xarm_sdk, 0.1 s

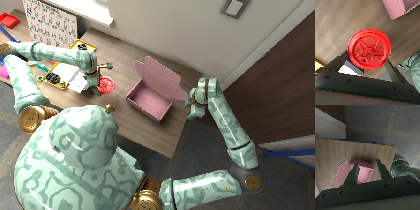R 497 -213 1008, -1 -1 -100, -88 -47 1, 50. L 401 266 895, 0 0 -100, -76 -65 0, 109. Base. Camera 191 -155 1641, 36 12 -93, 53 -84 10
right.set_servo_cartesian([497.3, -213.1, 1007.7, 179.2, -0.1, -61.6])
right.set_gripper_position(385)
left.set_servo_cartesian([400.6, 265.9, 894.8, 180.0, 0.0, -49.7])
left.set_gripper_position(841)
base.move(0.0, 0.0, 0.0)

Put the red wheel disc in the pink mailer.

right.set_servo_cartesian([497.3, -213.4, 1007.6, 179.1, -0.2, -61.6])
left.set_servo_cartesian([385.2, 316.4, 894.4, 179.7, 0.4, -54.6])
left.set_gripper_position(821)
base.move(0.0, -0.1, 0.0)
